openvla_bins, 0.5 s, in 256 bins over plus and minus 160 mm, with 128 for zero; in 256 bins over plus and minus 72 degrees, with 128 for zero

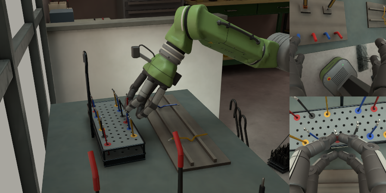R -25 33 789, -55 82 17, -21 -33 92, 0, tips 18 -8 146, 18 7 147, -18 7 146, -18 -7 146. L 301 93 430, -46 64 61, -8 -72 69, 126, tips 18 74 147, 18 -74 147, -18 -74 147, -18 74 147. Base. Camera 394, -3 -93 -37

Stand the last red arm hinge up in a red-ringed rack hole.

128 131 129 133 134 113 0 128 128 128 128 128 128 128 128 128 128 128 128 128 128 128 128 128 128 255 128 128 128 128 128 128 128 128 128 128 128 128 128 128 128
